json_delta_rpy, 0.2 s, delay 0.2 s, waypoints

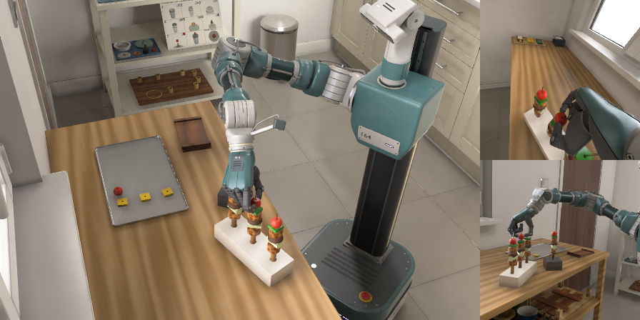R 591 -63 937, -13 33 -94, 94 34 -2, 12, tips 17 28 107, 18 65 108, 6 44 65, -10 42 59, -22 40 53. Base. Camera 1335 469 1820, -61 -48 -63, -63 77 2

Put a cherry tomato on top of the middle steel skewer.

{"arm": {"position": {"x": 0.0, "y": 0.4, "z": -3.4}, "rotation": {"roll": 0.0, "pitch": -0.1, "yaw": 0.0}, "grip": 0.09, "thumb": {"thumb_x": 0.5, "thumb_y": 1.7, "thumb_z": -1.5}, "index": {"index_x": 0.0, "index_y": -2.0, "index_z": -1.0}, "middle": {"middle_x": 0.0, "middle_y": 0.0, "middle_z": 0.8}, "ring": {"ring_x": -0.1, "ring_y": -0.6, "ring_z": 0.9}, "little": {"little_x": 0.5, "little_y": 0.0, "little_z": 0.8}}, "base": {"forward": 0.0, "left": 0.1, "turn_left": 0.0}}
